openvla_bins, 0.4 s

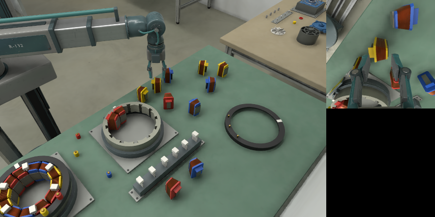R -26 -147 1061, 1 69 72, 100 0 -2, 41. Base. Camera 767, -1 -69 -73

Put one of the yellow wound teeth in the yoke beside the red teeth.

128 133 134 128 128 128 108 128 128 128
